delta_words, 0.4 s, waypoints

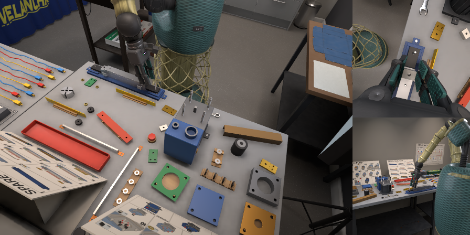R -82 587 681, 25 96 -11, -40 0 -92, 31. Base. Camera 668, 6 78 62, 100 -8 0

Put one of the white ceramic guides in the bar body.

R right 1 down 7 close 31 B500500500
